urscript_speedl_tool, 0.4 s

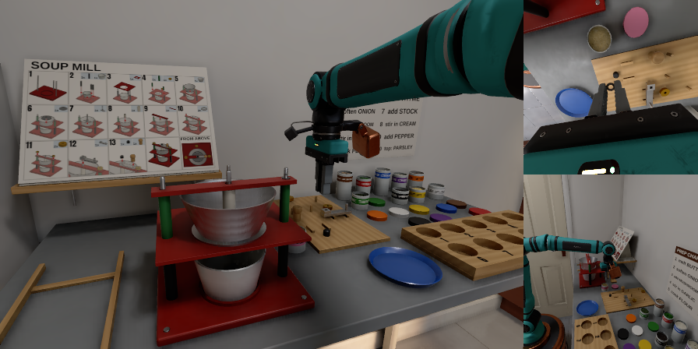R 151 207 649, 1 100 1, -34 -1 94, 14. Base. Camera 353, 0 26 97, 100 -1 0

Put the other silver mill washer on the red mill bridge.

speedl(in_tool([0.204, -0.062, -0.104, 0.00, 0.00, 0.00]), a=5)
rq_move(233)
set_base([0.000, 0.000, 0.000])
